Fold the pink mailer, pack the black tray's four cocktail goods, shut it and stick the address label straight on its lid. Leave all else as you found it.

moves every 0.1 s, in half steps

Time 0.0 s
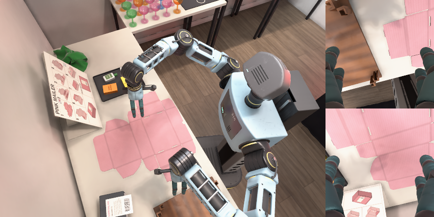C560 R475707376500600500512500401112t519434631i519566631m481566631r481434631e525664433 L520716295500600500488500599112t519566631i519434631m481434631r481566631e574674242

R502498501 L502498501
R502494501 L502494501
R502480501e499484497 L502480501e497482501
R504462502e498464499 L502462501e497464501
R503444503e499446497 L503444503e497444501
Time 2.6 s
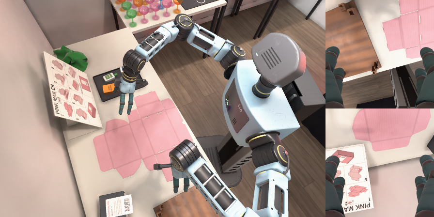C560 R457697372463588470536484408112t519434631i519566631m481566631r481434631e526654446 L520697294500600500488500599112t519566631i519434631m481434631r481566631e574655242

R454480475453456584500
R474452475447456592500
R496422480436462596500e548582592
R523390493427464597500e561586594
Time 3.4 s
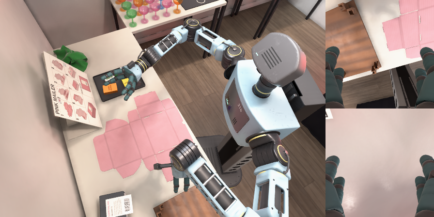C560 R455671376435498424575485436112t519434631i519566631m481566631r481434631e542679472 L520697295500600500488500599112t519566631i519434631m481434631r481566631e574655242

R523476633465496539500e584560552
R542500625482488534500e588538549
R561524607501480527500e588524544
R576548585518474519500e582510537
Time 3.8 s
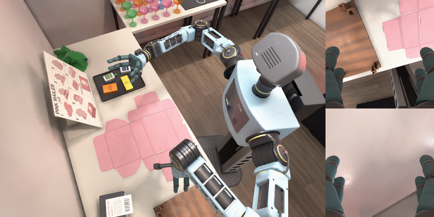C560 R460670394440479423580491440112t519434631i519566631m481566631r481434631e555686480 L520697295500600500488500599112t519566631i519434631m481434631r481566631e574655242

R585572565533468510500e574494531
R589592550547462499500e565476527
R592610540558460489500e552464521
R593622538566460480500e541456516 Le497502501
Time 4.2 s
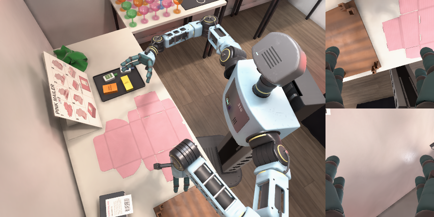C560 R475685403458499409590505458112t519434631i519566631m481566631r481434631e567683485 L520697295500600500488500599112t519566631i519434631m481434631r481566631e574655242

R590628539571462471500e530452511
R587628542572466467500
R580622547573470465500
R573610553571474464500e502462501 Le497502501
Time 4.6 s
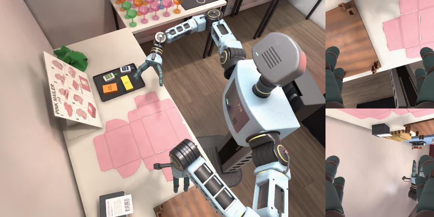C560 R487703408475535409597503475112t519434631i519566631m481566631r481434631e571675487 L520697295500600500488500599112t519566631i519434631m481434631r481566631e574655242

R565596556566480466500e495468498
R555582554561484468500e495466498
R546564549553488476500e491472496 Le502494501
R538550542544490481500e491474496
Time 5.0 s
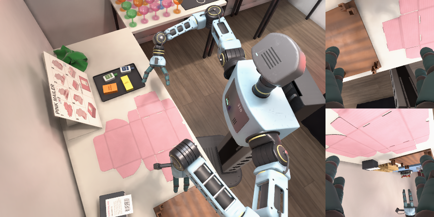C560 R496718417492565425598493484112t519434631i519566631m481566631r481434631e570670486 L520697295500600500488500599112t519566631i519434631m481434631r481566631e574655242

R529534533533494484500e493478497
R520522523522496490500e493484497
Re496490498
hold
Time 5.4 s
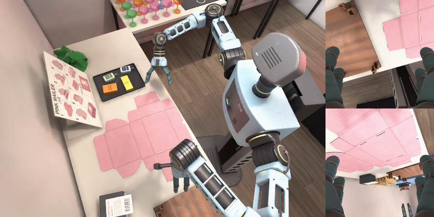C560 R499723421499576435598489485112t519434631i519566631m481566631r481434631e569668486 L520697295500600500488500599112t519566631i519434631m481434631r481566631e574655242

hold
hold
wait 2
R506498501e502508501
Re504508502
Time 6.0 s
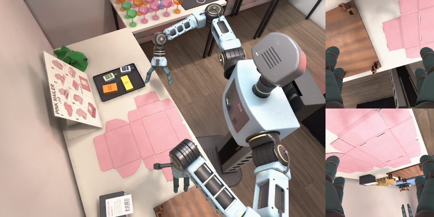C560 R499723422499577436598489485112t519434631i519566631m481566631r481434631e569668486 L520697295500600500488500599112t519566631i519434631m481434631r481566631e574655242

hold
hold
R505498498
hold
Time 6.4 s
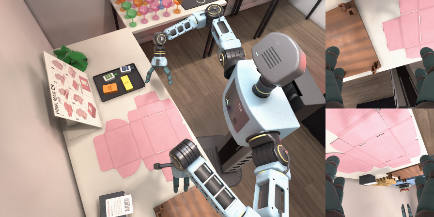C560 R500723422499576436598489485112t519434631i519566631m481566631r481434631e570669486 L520697295500600500488500599112t519566631i519434631m481434631r481566631e574655242

hold
Rt500505500i500495500m500495500r500505500 L474516537500500504500t500498501i500503501m500503501r500496501
L447534573499500506500t500493503i500511504m500511504r500489504
Rt500505500 L423548606498500510500t500497501i500505502m500505502r500495502
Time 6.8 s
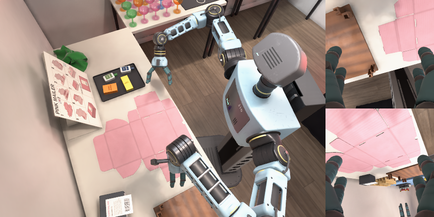C560 R500723421499577436598489485107t519439631i519562631m481562631r481438631e570669486 L515699301499600500488500599107t519562633i519439633m481439633r481561633e570654244

Rt500504500i500496500m500496500r500504500 L413554619499498511500t500492502i500512503m500512503r500488503
Rt500505500i500496500m500496500r500504500 L411556622499498513500t500488502i500519503m500519503r500482503
Rt500504500i500496500m500496500r500504500 L414556621500498513500t500488502i500519503m500519503r500481503
Rt500504500i500496500m500496500r500504500 L415556619500500513500t500508497i500489496m500489496r500511496e408502605
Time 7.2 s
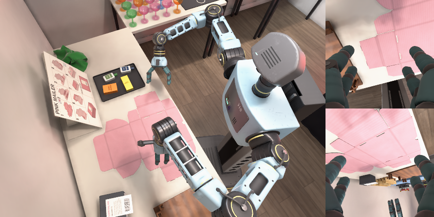C560 R500723422499577436598489485097t519444631i519557631m481557631r481443631e570669486 L501708320493600498487501599079t519551635i519456636m481456636r481544636e553652258

Rt500504500i500496500m500496500r500504500 L412556620500500513500r500518495
Rt500504500i500496500m500496500r500504500 L412556620500500513500
Rt500504500i500496500m500496500r500504500 L409556621500500515500
Rt500504500i500496500m500496500r500504500 L412556620500500515500
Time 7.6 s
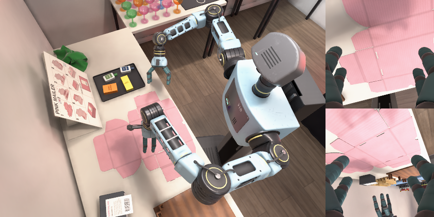C560 R500723422499577436598489485087t519449631i519553631m481553631r481447631e570669486 L486717339488599498487501599110t519564631i519437631m481437631r481563631e540654276

R504498500t500504500i500496500m500496500r500504500 L412556620500500515500
Rt500504500i500496500m500496500r500504500 L412556620500498515500
Rt500504500i500496500m500496500r500504500 L417554614500498513500
Rt500504500i500496500m500496500r500504500 L440538583
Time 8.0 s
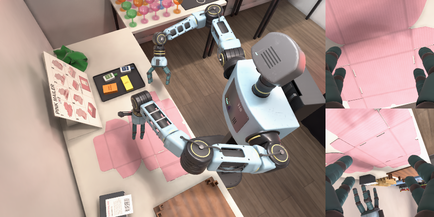C560 R499723422499577436598489485078t519454631i519548631m481548631r481452631e570669486 L472726357482598497486501599111t519564631i519437631m481437631r481564631e533662299

Rt500504500i500496500m500496500r500504500 L468522547500500509500
Rt500504500i500496500m500496500r500504500
Rt500504500i500496500m500496500r500504500 L499500502
Rt500505500i500496500m500496500r500504500
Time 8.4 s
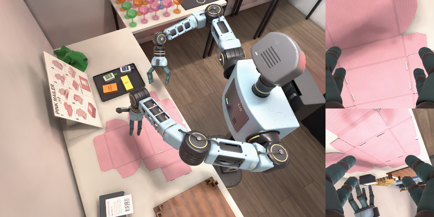C560 R500723422499577436598489485069t519459631i519544631m481544631r481456631e570669486 L469728361479598497486500599111t519564631i519437631m481437631r481564631e532665307

Rt500505500i500496500m500496500r500504500
Rt500505500i500496500m500496500r500504500
Rt500505500i500496500m500496500r500504500
Rt500505500i500495500m500495500r500505500 L503498497
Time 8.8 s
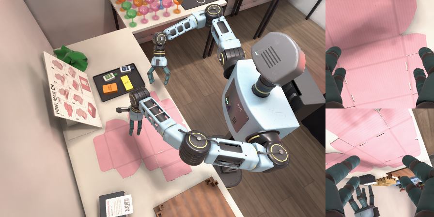C560 R499723422499576436598488485059t519465631i519540631m481540631r481460631e570669486 L469728362479598497486500599111t519564631i519437631m481437631r481564631e532665307

Rt500505500m500495500
Rt500505500i500495500m500495500r500505500
Rt500505500i500495500m500495500r500505500 L503498497
Rt500505500i500495500m500495500r500505500
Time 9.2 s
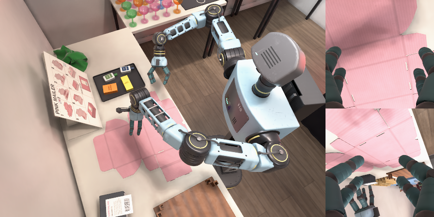C560 R500723422499576436598489485047t519471631i519534631m481534631r481466631e570669486 L469728361479598497486500599111t519564631i519437631m481437631r481564631e532664307

Rt500506500i500495500m500495500r500505500
Rt500506500i500495500m500495500r500505500
Rt500506500i500495500m500495500r500506500 B499499502
Rt500506500i500494500m500495500r500506500 B497494508
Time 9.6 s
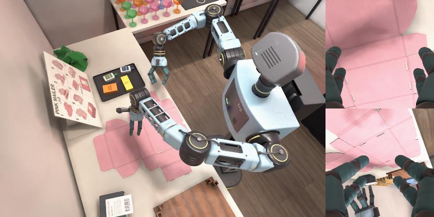C560 R499723421500576436598488486035t519478631i519529631m481529631r481471632e570669486 L470728361479598497486500599111t519564631i519437631m481437631r481564631e532664306

Rt500506500i500494500m500494500r500506500 B493485517
Rt500506500i500494500m500494500r500506500 B489475528
R506498505500500500500t500506500i500494500m500494500r500506500 B485467539
Rt500506500i500494500m500494500r500506500 B482459548
